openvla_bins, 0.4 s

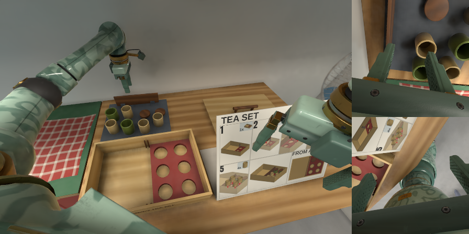R 216 84 260, -1 67 74, 80 45 -40, 110. L -219 -139 637, 0 68 74, 8 73 -67, 46. Base. Head 25 48. Camera 539, 0 -67 -74

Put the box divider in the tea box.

128 128 128 128 128 128 255 133 130 172 127 120 121 70 128 128 128 128 128
